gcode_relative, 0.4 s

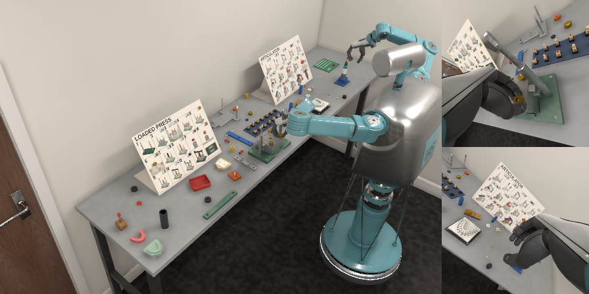R 431 -350 298, 0 0 -100, 100 0 0, 29, tips 15 25 124, 23 69 125, 7 69 125. L 491 242 88, 0 0 -100, -82 -57 0, 16, tips 16 -32 124, 24 -63 125, 6 -62 124. Base. Camera -367 1674 1388, 51 -57 -64, -75 -66 0

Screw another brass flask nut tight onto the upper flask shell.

T1 G91 G1 X0.0 Y0.0 Z0.0 A0.0 B0.0 C0.0 S29.0
T2 G91 G1 X-1.0 Y1.9 Z-0.3 A0.2 B0.2 C-43.8 S0.0
T2 M100 (thumb) -0.2 -2.8 -1.2
T2 M100 (index) -0.3 1.2 -0.2
T2 M100 (middle) 0.1 1.4 -1.1
